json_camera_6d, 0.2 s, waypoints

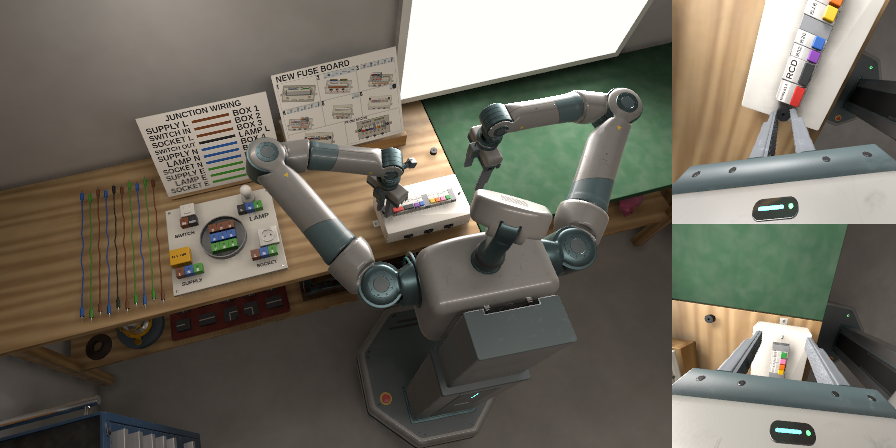R 432 -154 1462, 3 47 88, 25 85 -46, 80. L 157 -45 1509, 3 47 88, 68 64 -36, 23. Base. Camera 1408, -3 -47 -88
{"right": {"position": [0.432, -0.154, 1.462], "rotation": [0.968, -0.236, 0.086, 0.248, 0.853, -0.459], "gripper": 0.080}, "left": {"position": [0.157, -0.045, 1.509], "rotation": [0.736, -0.609, 0.296, 0.676, 0.642, -0.361], "gripper": 0.023}, "base": [0.000, 0.000, 0.000]}

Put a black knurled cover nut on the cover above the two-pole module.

{"right": {"position": [0.432, -0.154, 1.462], "rotation": [0.969, -0.228, 0.098, 0.248, 0.853, -0.459], "gripper": 0.080}, "left": {"position": [0.155, -0.046, 1.512], "rotation": [0.958, -0.266, 0.108, 0.285, 0.844, -0.454], "gripper": 0.000}, "base": [0.000, 0.000, -0.001]}
